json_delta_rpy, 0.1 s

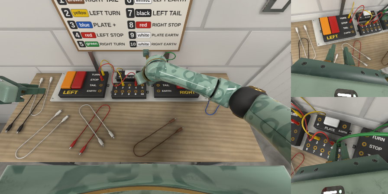R 541 16 99, 49 26 -83, 50 -87 2, 11. L 391 396 215, 55 -25 -79, -42 -91 0, 26. Base. Head 0 57. Camera 107 1 605, 54 0 -84, 0 -100 0

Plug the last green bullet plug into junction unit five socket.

{"right": {"position": {"x": -0.1, "y": 0.3, "z": -4.4}, "grip": 0.00}}
